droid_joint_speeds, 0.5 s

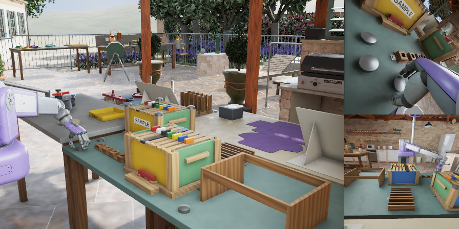R joints -52 75 275 -35 -90 105, 567 489 798, -8 -7 -99, 64 -77 0, 55, tips 15 13 122, 21 82 123, 4 82 123, -13 83 120, -28 85 106. Torso joints 691. Base. Camera -146 -1085 1398, 62 74 -25, 76 -65 0

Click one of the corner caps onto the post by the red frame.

[0.00, 0.00, 0.000, 0.00, 0.00, 0.00, 0.77, 0.000, 0.037, 0.000, 0.001, -0.027, 0.002, -0.001, -0.025, 0.002, 0.000, 0.000, 0.000, 0.000, 0.000, 0.000, 0.000, 0.000, 0.000, 0.000]
